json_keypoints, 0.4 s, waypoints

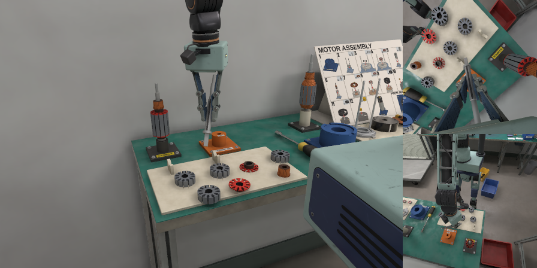R 585 132 128, 9 -4 -100, 49 87 1, 15. Base. Camera -102 312 362, 90 -21 -38, -24 -97 -4
{"arm": {"points": [574.9, 136.5, 247.7, 576.7, 116.4, 128.1, 593.8, 147.0, 128.3]}, "base": [0.0, 0.0, 0.000]}

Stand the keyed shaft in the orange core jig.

{"arm": {"points": [565.8, 116.8, 247.9, 612.2, 98.3, 138.3, 615.9, 117.9, 138.4]}, "base": [0.0, -0.3, 0.000]}
